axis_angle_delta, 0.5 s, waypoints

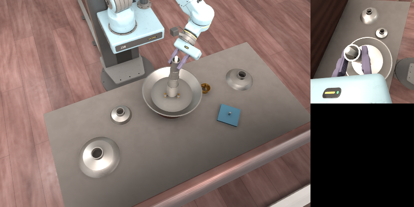R 597 37 311, 38 -76 -53, -90 -44 0, 31. Base. Camera 1092 -260 991, -45 21 -87, 41 91 1

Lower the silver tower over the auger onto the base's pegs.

position: 0.1 0.1 0.0; gripper: 4.3
